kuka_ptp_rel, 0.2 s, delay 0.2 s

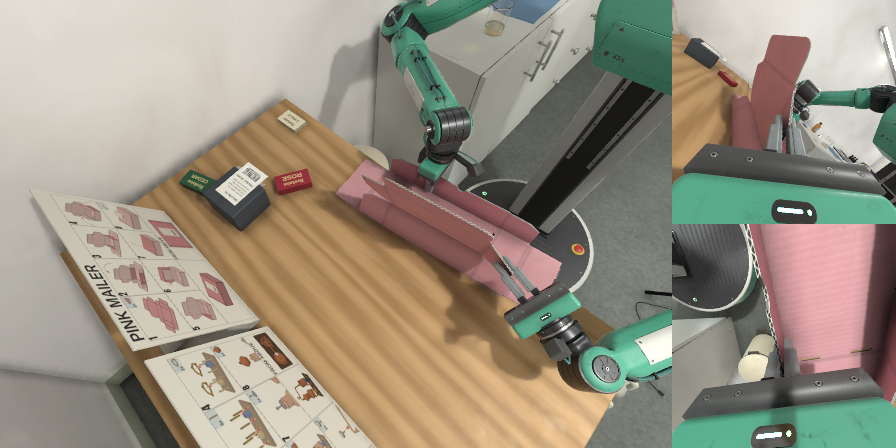R joints 23 50 -49 120 49 -93 -42, 426 -257 27, 1 0 -100, 100 9 1, 3. L joints 36 16 -40 68 130 -78 -60, 583 -14 161, -28 -95 11, -79 30 53, 6. Torso joints 708. Base. Camera 952 -47 770, -33 -37 -87, -68 73 -6

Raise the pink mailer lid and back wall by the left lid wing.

R: PTP_REL {A1 -0.03, A2 0.03, A3 0.00, A4 0.12, A5 -0.04, A6 -0.02, A7 0.07}
R: GRIP(0.0)
L: PTP_REL {A1 -4.12, A2 2.69, A3 0.98, A4 7.72, A5 -2.79, A6 8.49, A7 1.68}
L: GRIP(0.0)
